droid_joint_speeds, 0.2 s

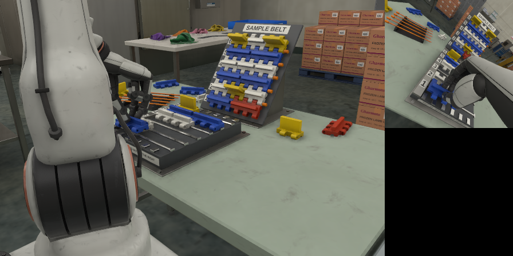R joints -64 3 121 -64 57 79, 388 400 99, 4 0 -100, 100 1 4, 6, tips 21 51 176, 34 77 178, 9 79 177, -14 61 79, -31 59 72. Torso joints 406. Base. Camera -85 -353 402, 64 68 -37, 72 -69 -3

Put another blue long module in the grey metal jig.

[0.00, 0.01, 0.00, -0.01, 0.02, 0.03, 1.00, 0.000, 0.000, 0.000, 0.000, 0.000, 0.000, 0.000, 0.000, 0.000, 0.000, 0.000, 0.000, 0.000, 0.000, 0.000, 0.000, 0.000, 0.000, 0.00]
